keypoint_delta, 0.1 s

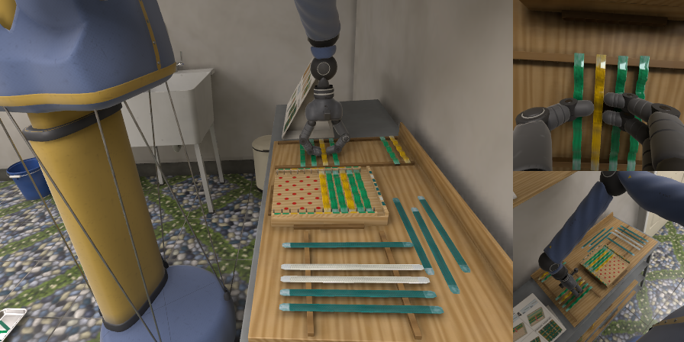R 173 475 998, -1 99 -11, -99 0 10, 13, tips 0 -18 158, 15 17 160, -15 17 160. Base. Camera 499, -4 46 89, 100 9 0

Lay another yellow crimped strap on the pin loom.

R500501500491500501509500499t500505501i500495500m500495500 B500500500
